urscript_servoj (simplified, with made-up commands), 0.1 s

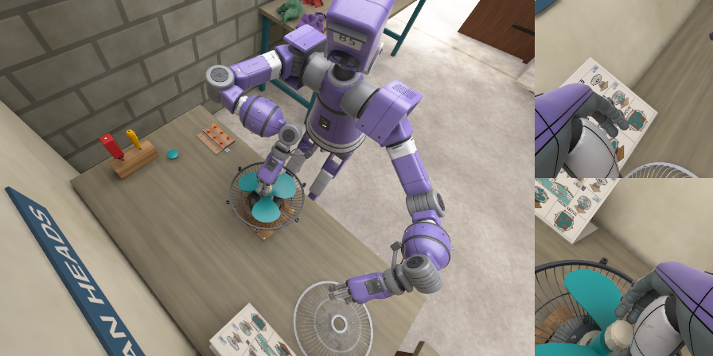R joints 107 21 -99 126 48 -90 102, 397 33 224, 0 0 -100, 99 10 0, 40, tips 13 20 124, 24 73 125, 6 75 125, -10 40 61. L joints 35 59 8 87 84 -76 -36, 485 437 242, 12 -8 -99, -84 52 -15, 70, tips 15 -4 125, 24 -89 125, 6 -89 125, -10 -40 66. Torso joints 492. Base. Camera 760 291 1040, -41 -30 -86, -70 71 8
right: servoj([1.8742, 0.3591, -1.7265, 2.1978, 0.8339, -1.5756, 1.7828])
right: rq_move(150)
right: set_thumb([0.013, 0.020, 0.124])
right: set_index([0.024, 0.073, 0.125])
right: set_middle([0.006, 0.075, 0.125])
right: set_ring([-0.010, 0.040, 0.061])
left: servoj([0.6089, 1.0308, 0.1459, 1.5243, 1.4688, -1.3294, -0.6343])
left: rq_move(68)
left: set_thumb([0.015, -0.004, 0.125])
left: set_index([0.024, -0.089, 0.125])
left: set_middle([0.006, -0.089, 0.125])
left: set_ring([-0.010, -0.040, 0.066])
set_torso([0.492])
set_base([0.000, 0.000, 0.0000])

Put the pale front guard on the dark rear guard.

right: servoj([1.9236, 0.4134, -1.6659, 2.2206, 0.9086, -1.5670, 1.7082])
right: rq_move(153)
right: set_thumb([0.015, 0.020, 0.124])
right: set_index([0.024, 0.074, 0.125])
right: set_middle([0.006, 0.074, 0.125])
right: set_ring([-0.010, 0.040, 0.065])
left: servoj([0.6619, 1.0002, 0.0603, 1.4012, 1.3278, -1.2403, -0.5666])
left: rq_move(69)
left: set_thumb([0.015, -0.005, 0.125])
left: set_ring([-0.010, -0.040, 0.065])
